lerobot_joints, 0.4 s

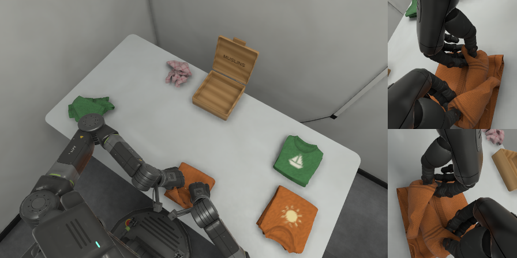R joints 43 37 -40 137 50 -98 23, 358 -110 78, -10 -11 -99, 71 69 -15, 1, tips 17 42 123, 23 58 125, 4 58 126, -13 53 122, -28 54 109. L joints 78 26 -83 130 50 -86 60, 348 -8 77, -11 10 -99, -76 63 15, 0, tips 16 -44 122, 21 -59 125, 4 -56 124, -12 -52 122, -27 -55 109. Torso joints 189. Base. Camera 248 -186 1072, 33 23 -91, 55 -83 -1
{"right_j1.pos": 43.1, "right_j2.pos": 37.2, "right_j3.pos": -40.2, "right_j4.pos": 137.0, "right_j5.pos": 50.2, "right_j6.pos": -97.9, "right_j7.pos": 23.2, "right_grip.pos": 1, "right_thumb_x.pos": 16.9, "right_thumb_y.pos": 42.2, "right_thumb_z.pos": 122.9, "right_index_x.pos": 22.8, "right_index_y.pos": 58.3, "right_index_z.pos": 125.5, "right_middle_x.pos": 3.9, "right_middle_y.pos": 57.9, "right_middle_z.pos": 125.6, "right_ring_x.pos": -13.1, "right_ring_y.pos": 52.9, "right_ring_z.pos": 122.1, "right_little_x.pos": -27.6, "right_little_y.pos": 53.6, "right_little_z.pos": 109.4, "left_j1.pos": 78.5, "left_j2.pos": 25.8, "left_j3.pos": -82.5, "left_j4.pos": 129.9, "left_j5.pos": 49.8, "left_j6.pos": -86.4, "left_j7.pos": 60.2, "left_grip.pos": 0, "left_thumb_x.pos": 16.5, "left_thumb_y.pos": -44.0, "left_thumb_z.pos": 121.9, "left_index_x.pos": 21.0, "left_index_y.pos": -59.0, "left_index_z.pos": 125.4, "left_middle_x.pos": 4.3, "left_middle_y.pos": -56.0, "left_middle_z.pos": 124.5, "left_ring_x.pos": -12.4, "left_ring_y.pos": -52.3, "left_ring_z.pos": 121.6, "left_little_x.pos": -27.2, "left_little_y.pos": -54.6, "left_little_z.pos": 109.5, "t1.pos": 188.6, "forward.pos": 0.0, "left.pos": 0.0, "turn_left.pos": 0.0}

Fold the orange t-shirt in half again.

{"right_j1.pos": 39.0, "right_j2.pos": 38.1, "right_j3.pos": -43.3, "right_j4.pos": 135.7, "right_j5.pos": 45.8, "right_j6.pos": -95.0, "right_j7.pos": 22.0, "right_grip.pos": 0, "right_thumb_x.pos": 18.8, "right_thumb_y.pos": 69.2, "right_thumb_z.pos": 108.8, "right_index_x.pos": 20.0, "right_index_y.pos": 41.5, "right_index_z.pos": 118.1, "right_middle_x.pos": 4.6, "right_middle_y.pos": 48.9, "right_middle_z.pos": 121.4, "right_ring_x.pos": -12.9, "right_ring_y.pos": 52.7, "right_ring_z.pos": 121.7, "right_little_x.pos": -27.5, "right_little_y.pos": 53.6, "right_little_z.pos": 109.4, "left_j1.pos": 74.9, "left_j2.pos": 25.4, "left_j3.pos": -85.9, "left_j4.pos": 128.3, "left_j5.pos": 45.8, "left_j6.pos": -85.0, "left_j7.pos": 60.1, "left_grip.pos": 0, "left_thumb_x.pos": 19.3, "left_thumb_y.pos": -67.7, "left_thumb_z.pos": 109.7, "left_index_x.pos": 19.9, "left_index_y.pos": -40.8, "left_index_z.pos": 118.1, "left_middle_x.pos": 4.5, "left_middle_y.pos": -49.3, "left_middle_z.pos": 121.4, "left_ring_x.pos": -12.4, "left_ring_y.pos": -52.2, "left_ring_z.pos": 121.6, "left_little_x.pos": -27.2, "left_little_y.pos": -54.5, "left_little_z.pos": 109.5, "t1.pos": 188.6, "forward.pos": 0.0, "left.pos": 0.1, "turn_left.pos": 0.0}
